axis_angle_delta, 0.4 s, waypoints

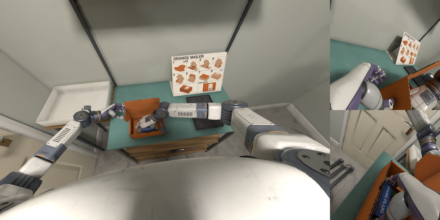R 416 59 884, 0 3 -100, -1 100 3, 96, tips 15 -12 123, 21 105 124, 4 107 125, -13 106 121, -28 104 103. L 502 174 984, -26 -89 -37, -97 25 8, 49, tips 14 -16 124, 21 -80 126, 4 -81 125, -12 -81 122, -28 -83 109. Base. Head -9 57. Camera 116 -11 1568, 53 -8 -84, -15 -99 0

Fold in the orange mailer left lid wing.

right position: 0.0 -0.2 -1.1; rotation: -0.95 0.31 -0.01 1.5; gripper: 8.8; thumb: 0.0 0.4 0.1; index: 0.0 0.0 0.0; middle: -0.1 0.0 0.2; ring: 0.0 0.0 0.0; little: 0.0 0.0 0.0
left position: 0.1 -3.5 0.4; rotation: -0.68 0.65 -0.34 0.3; gripper: 3.1; thumb: 0.2 -1.5 -0.2; index: 0.0 0.9 -0.1; middle: 0.0 0.5 -0.1; ring: 0.0 0.6 0.0; little: 0.0 0.5 0.0
base: 0.0 0.0 0.0
head: 0.1 0.0
